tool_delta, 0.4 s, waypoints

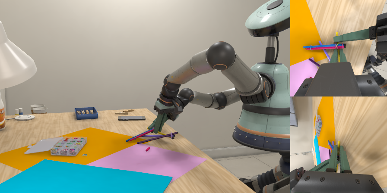R 30 387 1403, -69 56 -47, 43 83 35, 7. L 53 383 1366, -23 92 31, 79 0 61, 7. Camera 417, 0 17 98, 100 0 0

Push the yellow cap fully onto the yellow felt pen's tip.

R495499500507499500493 L503500500500502500493
